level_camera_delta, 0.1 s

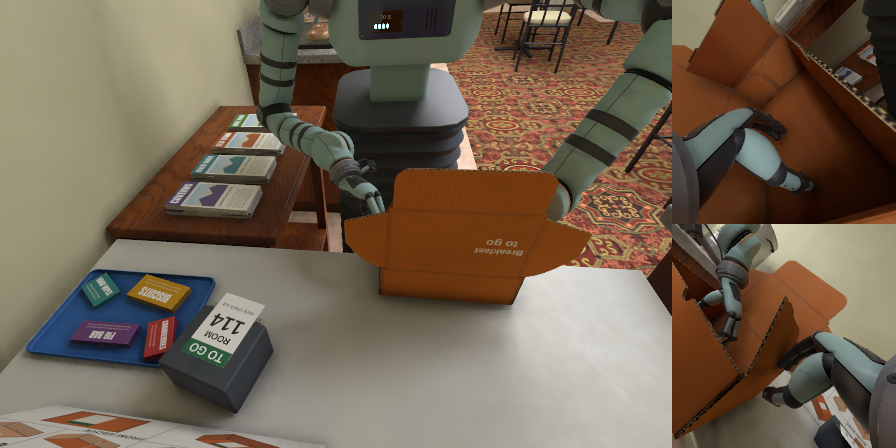R 52 455 503, 22 80 -57, 31 -60 -73, 32, tips 13 15 104, 16 56 104, 4 63 105. L 215 530 454, -1 100 -1, 100 1 9, 67, tips 15 2 104, 18 -78 105, 2 -77 105. Base. Camera 1324, -4 66 75, 100 6 0

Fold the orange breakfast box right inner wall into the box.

R508503493507487509509t500500500i502518502m500500500 L501508501501500499503t501499500i500499500m501493501 B500500500
